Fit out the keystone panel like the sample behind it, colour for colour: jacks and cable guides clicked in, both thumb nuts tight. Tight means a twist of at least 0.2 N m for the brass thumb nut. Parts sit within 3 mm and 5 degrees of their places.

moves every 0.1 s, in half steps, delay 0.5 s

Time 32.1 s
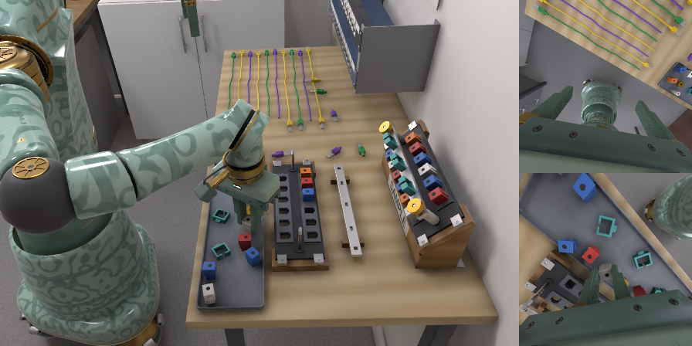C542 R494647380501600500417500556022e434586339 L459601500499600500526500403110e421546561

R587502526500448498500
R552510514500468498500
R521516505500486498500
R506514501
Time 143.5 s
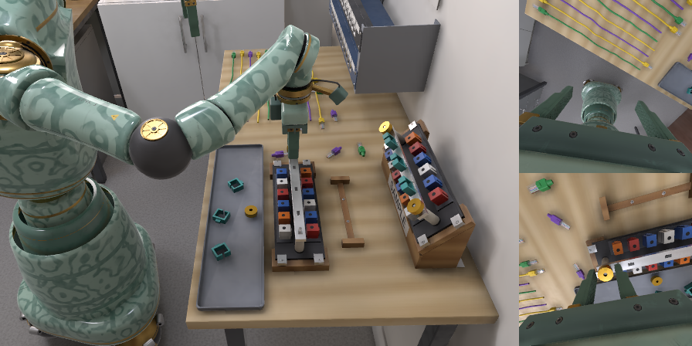C542 R517636419500600501507501400032e463594371 L459601500499600500526500403110e420546561

R500498502500440500468
R498498502500470500500
hold
hold
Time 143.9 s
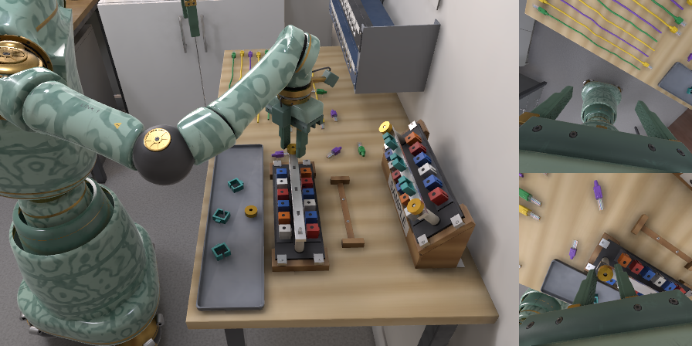C542 R517636419500600501575500433032e463599373 L459601500499600500526500403110e421546561

R498498500500512500500
R498498500500534500500
R498498500500560500500
R498498500500584500500
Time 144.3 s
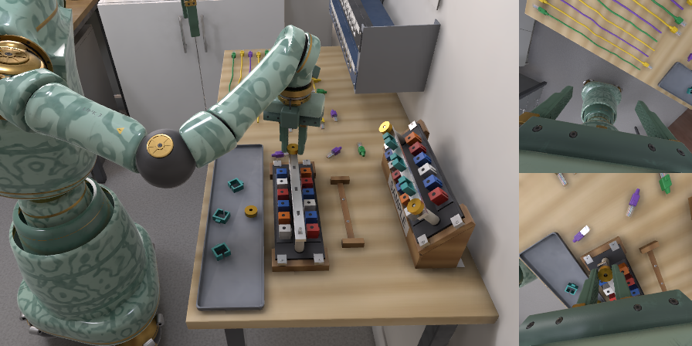C542 R517636419500600501596500472023e463601374 L459601500499600500526500403110e421546561

R498498500500598500500
R498498500500604500500
R498498500500604500500
R498498500500604500500
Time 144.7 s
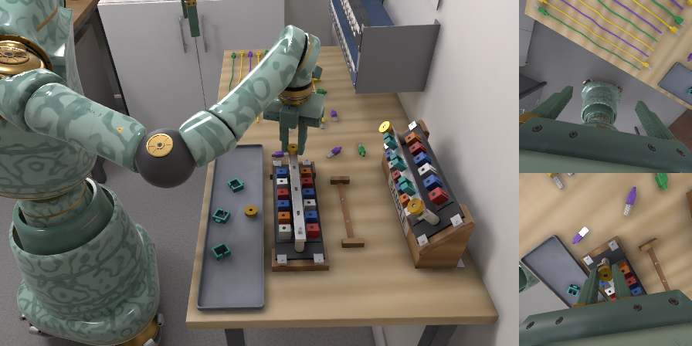C542 R517636419500600501592500462023e463601373 L459601500499600500526500403110e421546561

R498498500500604500500
R498498500500604500500
R498498500500604500500
R498498500500604500500
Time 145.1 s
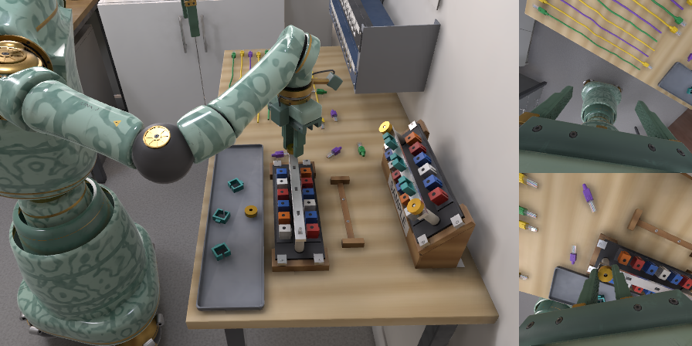C542 R517636419500600501548501412023e463596372 L459601500499600500526500403110e421546561

R498498500500604500500
R498498500500604502500
R498498500500604502500
R498498500500604500500
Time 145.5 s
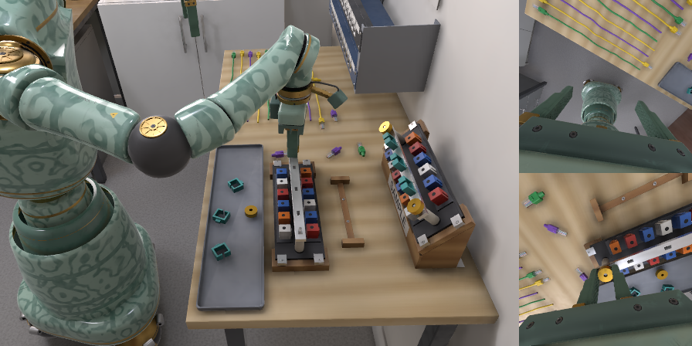C542 R517636419501600501472501404023e463592371 L459601500499600500526500403110e421546561

R498498500500604500500
R498498500500604500500
R498498500500604500500
R498498500500604500500
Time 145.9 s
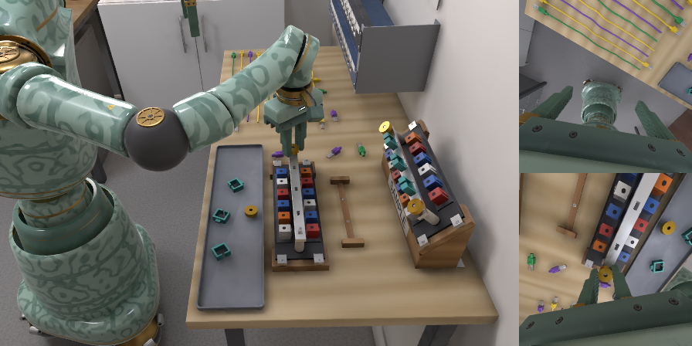C542 R517636419501600501413501451023e463588370 L459601500499600500526500403110e421546561

R500498500500604500500
R500498500500604500500
R500498498500604500500
R500498498500604500500e500474502
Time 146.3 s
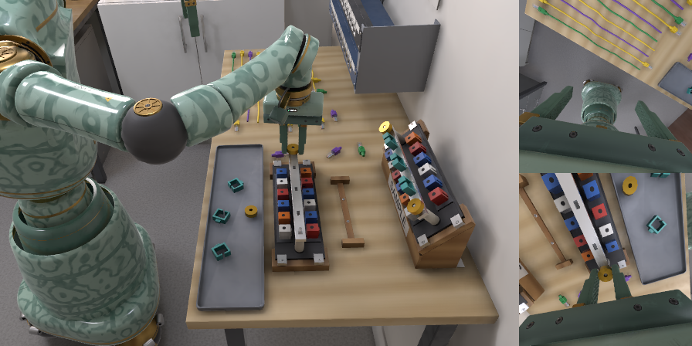C542 R517636419501600501403500526023e463585369 L459601500499600500526500403110e420546561

R500498498500604500500
R500498498500604500500
R500498498500604500500
R500498498500604500500
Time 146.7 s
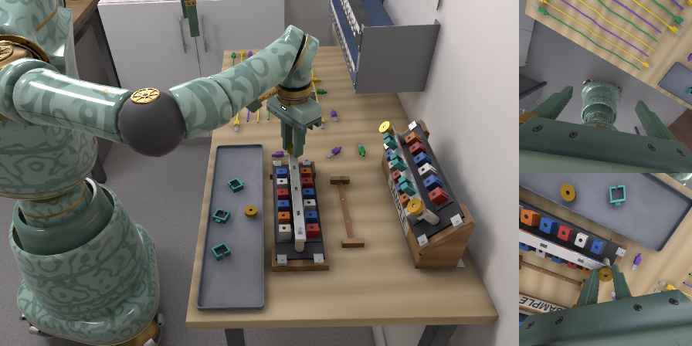C542 R517636419501600501449500586023e463581370 L459601500499600500526500403110e420546561

R501498496500596500500
R501498496500582500500
R501498496500560500500
R501498496500530500500
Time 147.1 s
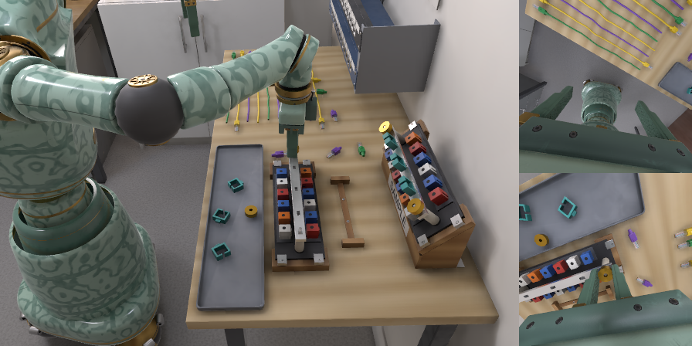C542 R517636419500600501523499597023e463576370 L459601500499600500526500403110e420546561

hold
hold
R498498500500500500500
hold
